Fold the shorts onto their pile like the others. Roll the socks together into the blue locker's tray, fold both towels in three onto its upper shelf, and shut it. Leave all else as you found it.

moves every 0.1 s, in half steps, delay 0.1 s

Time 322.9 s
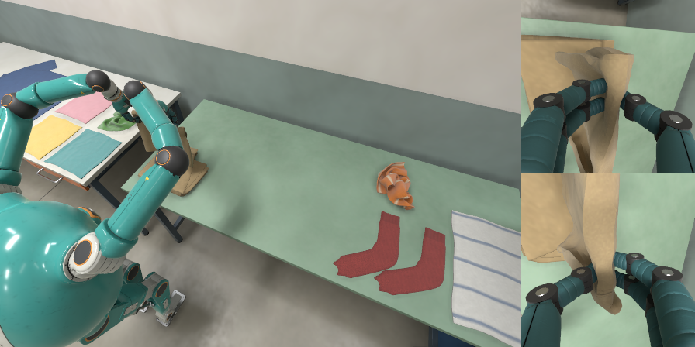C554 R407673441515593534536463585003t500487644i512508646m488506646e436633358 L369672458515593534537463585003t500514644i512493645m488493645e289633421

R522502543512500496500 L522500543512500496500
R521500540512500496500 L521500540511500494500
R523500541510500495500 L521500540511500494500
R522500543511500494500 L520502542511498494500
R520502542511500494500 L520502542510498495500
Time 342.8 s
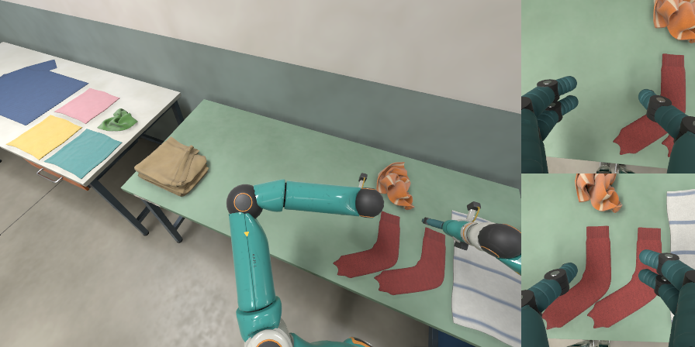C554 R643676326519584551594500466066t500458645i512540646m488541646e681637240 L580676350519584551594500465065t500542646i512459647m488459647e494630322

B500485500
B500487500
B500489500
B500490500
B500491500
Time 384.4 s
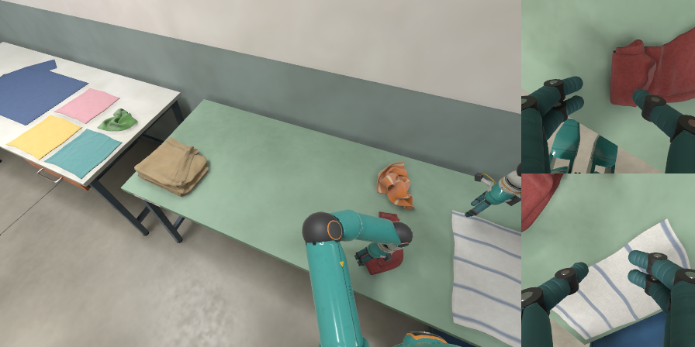C554 R692694351500600500582500558042t500470645i512529646m488529646e724645284 L603728318500600500597500523052t500535645i512466647m488466647e537636306

R442520473501508496500t500512497i500491498m500491498 L459480523500484500500t500514500i500486500m500486500e465484486
R429522468502510494500t500503500i500498500m500498500 L450474528500482500500i500488500
R429522468500512496500t500513496i500489498m500489498 L451474526500482500500
R431522469500512496500t500496501i500501501m500501501 L453474527500482500500
R431524469501510496500 L453478527500480500500
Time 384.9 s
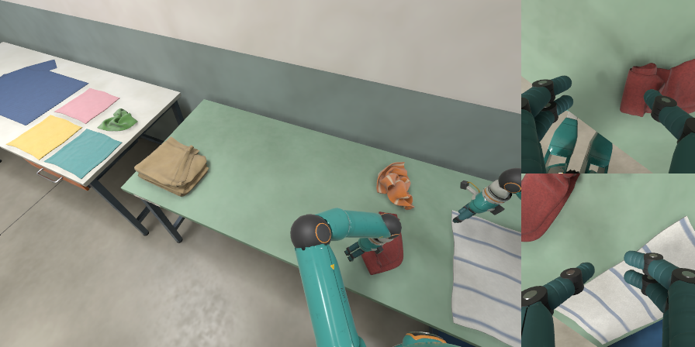C554 R676699343504600501586496550025t500480643i512522645m488522645e722645286 L592722324500600500593500536078t500548645i512453647m488453647e526632302

R431524473501510496500 L460484530500480500500
R428528476501510496500t500497501e470498527 L469492531500478500500
R429528479501508496500e465496529 L471496530499478502500
R427526478501508496500 L471496530499476502500
R427526478501510496500 L471496530500476500500
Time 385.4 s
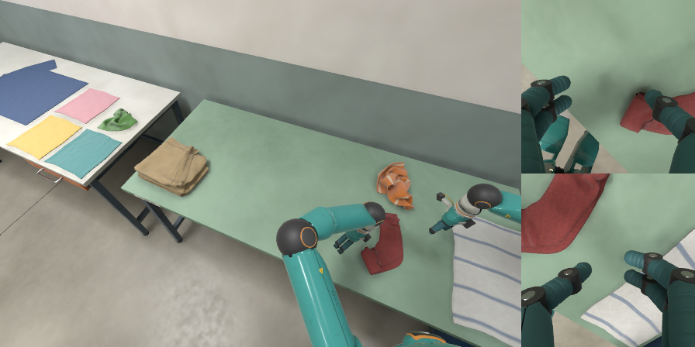C554 R655707335508600503590491542034t500474645i512525646m488525646e713645293 L582719333500600500583500556079t500549645i512453647m488452647e521633300

R429528479501510496500 L472496528500478500500
R429528479501510496500 L471496530500478500500
R429528479501508496500 L473496530500478500500
R427528478501508496500 L473496530502476501500
R427528478501510496500e439506530 L474496528502478501500
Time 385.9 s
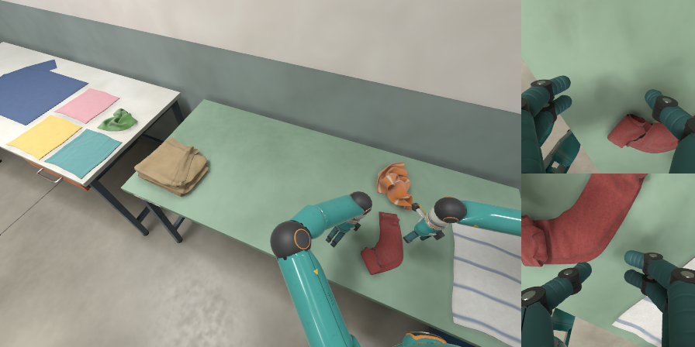C554 R635714329513599503593487533034t500474645i512525646m488525646e698647303 L574718341500600500568500573079t500549645i512453647m488452647e517634299

R430534477501508496500e436506527 L481498521500484500500e501496498
R428544474501504498500 L490498513500490500500
R429546472503504499500 L498498510500492500500
R431548473503506499500 L496502509500492500500
R430546475501504498500 L494500509500492500500
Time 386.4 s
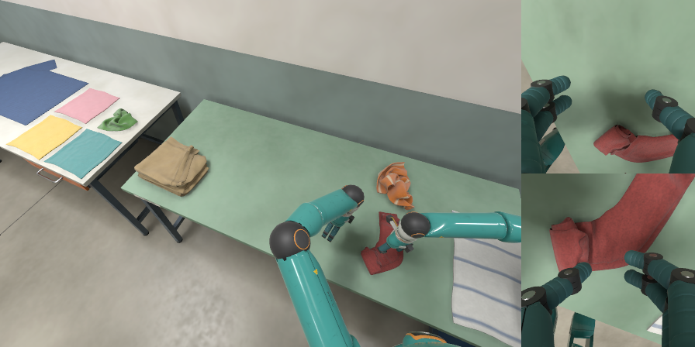C554 R618724323515599504595484528034t500474645i512525646m488525646e680652310 L571717345500600500560500580079t500549645i512453647m488452647e518633299

R435544475501504498500 L494500509500494500500
R459528484 L498500506500496500500
hold
hold
R502500501500500500500
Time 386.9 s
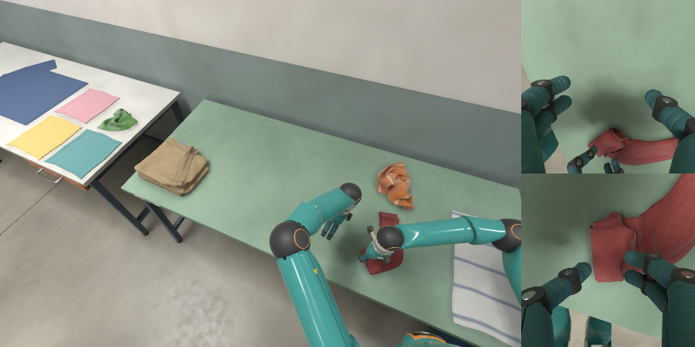C554 R607732319516599504595483526034t500474645i512525646m488525646e670656311 L571717346500600500557500582079t500549645i512453647m488452647e518634299

R500506500
R498532499500502500500
R496556499
R498548499500502500500
R500526500
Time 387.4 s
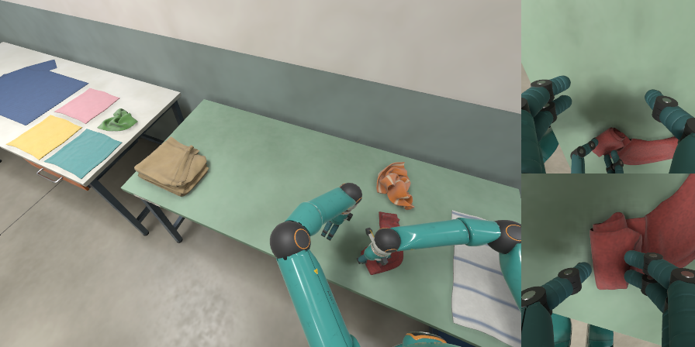C554 R607740318517599504595483524034t500474645i512525646m488525646e669661312 L571718346500600500557500582079t500549645i512453647m488452647e518634299

R500514500
R500512500
R500508500
hold
hold
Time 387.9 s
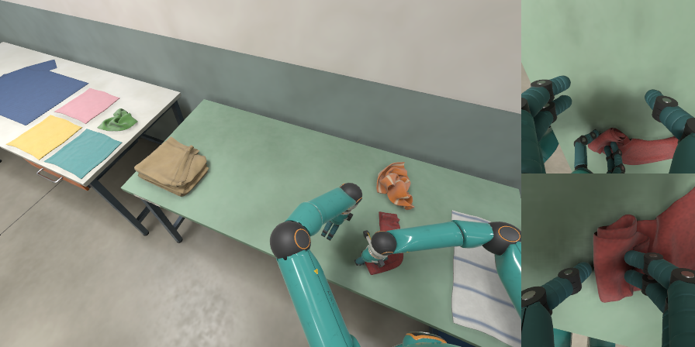C554 R607742318517598504595483524035t500474645i512525646m488525646e668662312 L571717346500600500557500582079t500549645i512453647m488452647e518634299

hold
R502504501501500498500t500505500i500496500m500496500
R504504501501500496500
R506504502501500496500i500496500
R506504500500500496500t500505500i500496500m500496500
R506504500500500494500i500496500
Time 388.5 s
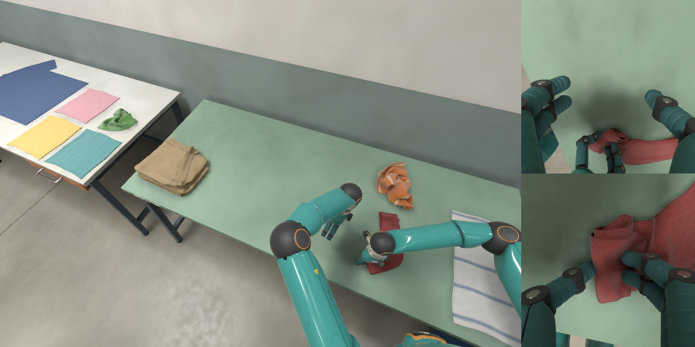C554 R608742319521598505595479524024t500480645i512520646m488521646e667662312 L571717346500600500557500582079t500549645i512453647m488452647e518634299

R506504502502500494500t500504500i500496501m500497501
R506504502501500496500t500505500i500497501m500497501
R506502500501500496500i500496500m500497501
R508502501500500496500t500505500i500495500m500497501
R508504501500500494500t500505500i500495500m500496501
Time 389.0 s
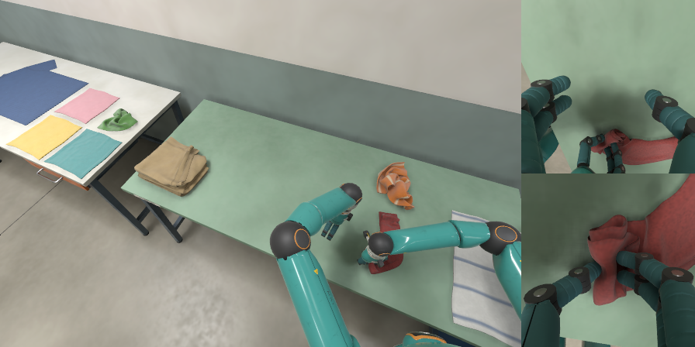C554 R610742319525597506594474523012t500486645i512515646m488515646e666661312 L571717346500600500557500582079t500549645i512453647m488452647e518634299

R508504501t500505500i500496500m500496500
R506502500502500494500t500505500i500495500m500496500
R506504502502500494500t500505500i500495500m500496500
R502504501500500496500t500506500i500495500
Rt500502499i500494499m500496500
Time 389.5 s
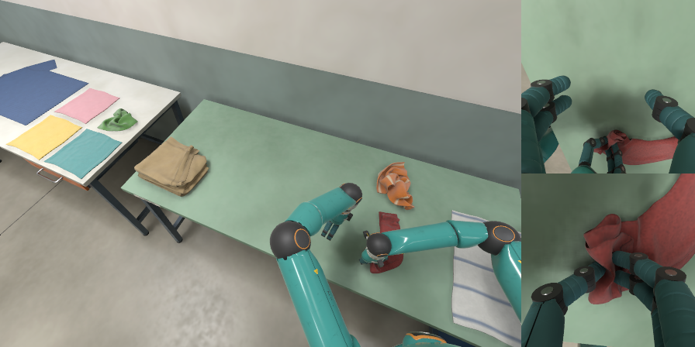C554 R610742319529595507593470523005t500489647i512512647m488512646e664661312 L571717346500600500557500582079t500549645i512453647m488452647e518634299

R502504501501500498500i500493499m500495500
Ri500498499
Rm500494500
Rt500508497i500494498m500495498
Rt500519491i500484494m500487494
Rt500528484i500477489m500479489
Rt500530481i500475487m500477487
hold
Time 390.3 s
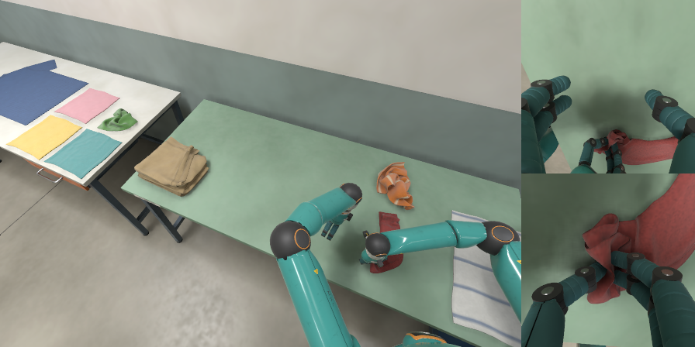C554 R611742319530595508592469523000t500492645i512509647m488508646e663661312 L571717346500600500557500582079t500549645i512453647m488452647e518634299

hold
hold
hold
hold
hold
hold
hold
hold
hold
Rm500478489
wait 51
R506492500497496514500
R510482502494492526500e565486498
R513482505491492529500
R511488504492492527500
R511492504492492527500
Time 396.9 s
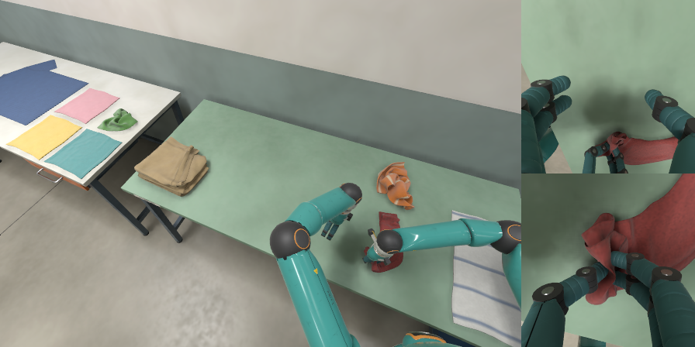C554 R612739320511599503595488529000t500492645i512508647m488508646e677659311 L571717346500600500557500582079t500549645i512453647m488452647e518634299

R513492505492492525500
R513492505492494525500
R513492505492494525500
R514494508490492526500
R514496508488492525500
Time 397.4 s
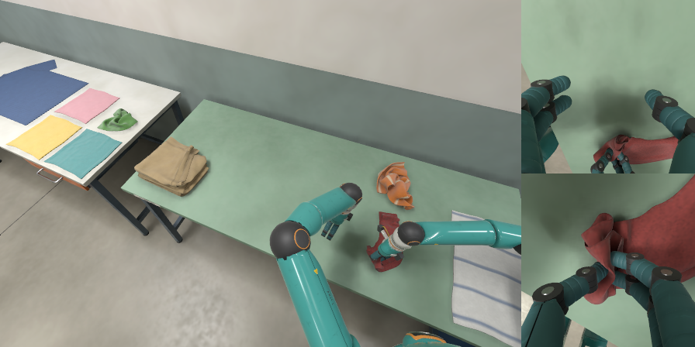C554 R615737321490599497593511535000t500492645i512508647m488507646e694663307 L571717346500600500557500582079t500549645i512453647m488452647e518634299

R514496508490492526500
R515496506489494528500
R517498507490494526500
R514498508490492526500
R512500507488492525500
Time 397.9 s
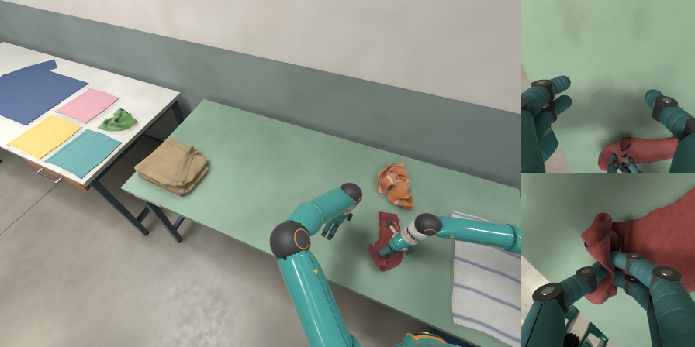C554 R618736323464592484583539539000t500492645i512508646m488507646e707670302 L571717346500600500557500582079t500549645i512453647m488452647e518634299

R513504505489494523500
R513506505489494523500t500527483
R512506507489492523500
R512506507489492522500e511524489
R511508504488494521500
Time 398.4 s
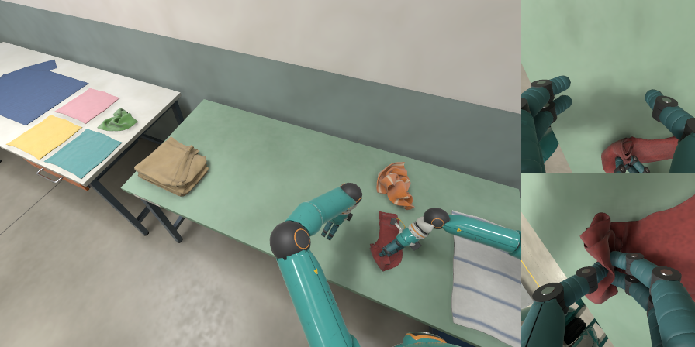C554 R621737324449581472571558539000t500492645i512508646m488507646e712677298 L571717346500600500557500582079t500549645i512453647m488452647e518634299

R509510504488494521500
R509514504488494521500
R509512506490494520500
R507512503491494518500
R504506501494496510500
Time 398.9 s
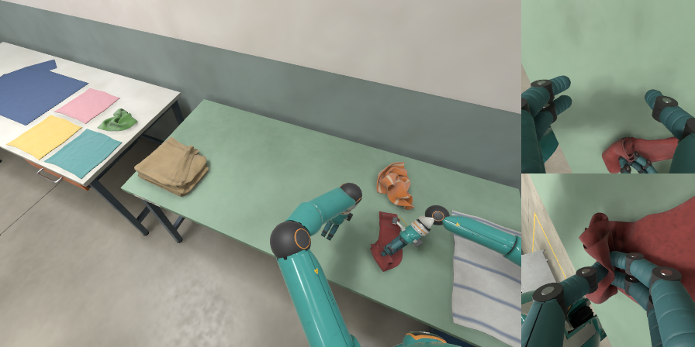C554 R623739325437567461557574535000t500492645i512508646m488507646e712686296 L571717346500600500557500582079t500549645i512453647m488452647e518634299

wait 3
R500502500
hold
hold
R498502499
hold
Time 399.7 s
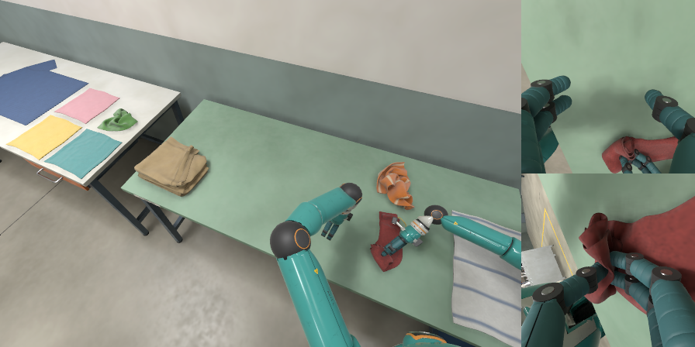C554 R623740325435564459554577534000t500492645i512508646m488507646e712687296 L571717346500600500557500582079t500549645i512453647m488452647e518634299

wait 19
R501498498t500526484i500478489m500481490
R501496498t500517490i500486493m500488494
R500496500t500502498i500499498m500501499
R503496503t500493501i500506500m500507501
R509496506t500493501i500507500m500508501
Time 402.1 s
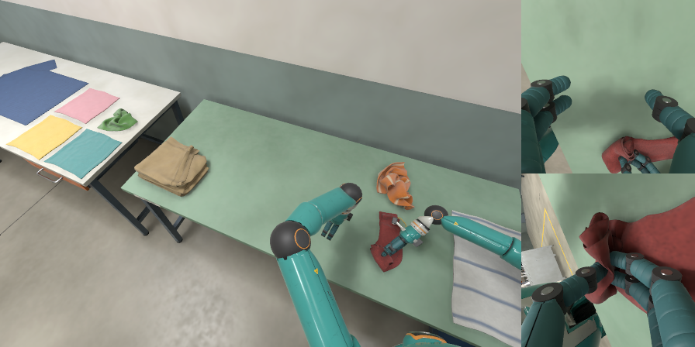C554 R624739325435564459554577534001t500490644i512509646m488508646e712687296 L571717346500600500557500582079t500549645i512453647m488452647e518634299

R512496509t500493501i500506500m500507501
R513498510i500503500m500503500
R517500511t500499500i500501500
R519500512t500501500m500499500
R517500511t500504499i500498500m500498500
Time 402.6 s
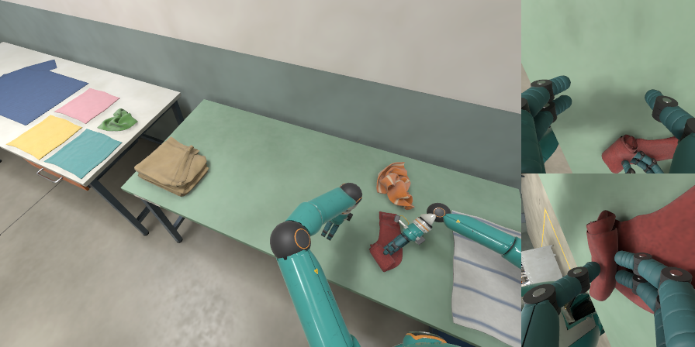C554 R627739327435564459554577534015t500483646i512515646m488515646e713686295 L571717346500600500557500582079t500549645i512453647m488452647e518634299

R517500511t500508497i500495498m500494498
R517498511t500500501i500499500m500500501
Rt500498501i500501501m500501501
Rm500503501
R500500500t500498500
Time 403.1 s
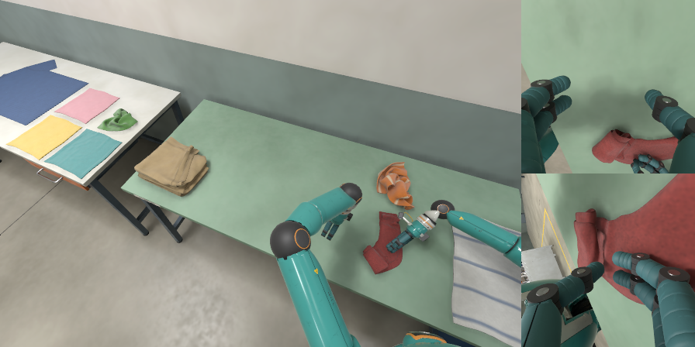C554 R631738330435564459554577534011t500486645i512514646m488513647e713686295 L571717346500600500557500582079t500549645i512453647m488452647e518634299

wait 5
R500498500
hold
hold
hold
R498488499506498490500t500492500i500509500m500508500
